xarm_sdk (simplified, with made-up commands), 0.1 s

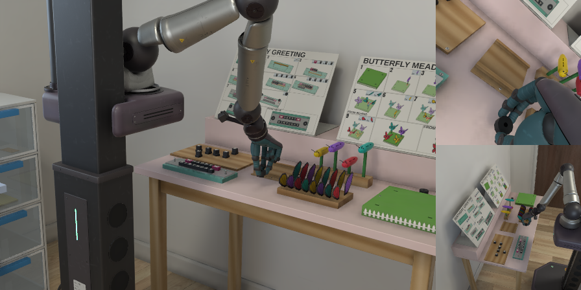R 393 -186 54, 0 0 -100, 100 1 0, 17, tips 15 29 124, 24 62 126, 7 61 125, -10 41 57, -22 42 51. Base. Camera -1005 -1055 589, 77 57 -27, 60 -80 2
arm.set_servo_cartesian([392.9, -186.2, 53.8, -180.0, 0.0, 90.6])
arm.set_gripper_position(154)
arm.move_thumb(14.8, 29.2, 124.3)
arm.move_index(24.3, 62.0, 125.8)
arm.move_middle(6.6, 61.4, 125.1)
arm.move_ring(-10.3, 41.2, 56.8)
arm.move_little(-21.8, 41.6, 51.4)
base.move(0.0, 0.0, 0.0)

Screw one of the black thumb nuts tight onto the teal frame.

arm.set_servo_cartesian([391.5, -169.1, 64.2, -180.0, 0.0, 98.7])
arm.set_gripper_position(26)
arm.move_thumb(15.9, 44.0, 120.2)
arm.move_index(23.0, 53.4, 122.7)
arm.move_middle(6.2, 54.6, 122.3)
arm.move_ring(-10.2, 42.1, 56.0)
arm.move_little(-21.1, 40.7, 51.9)
base.move(-0.1, -0.2, 0.0)
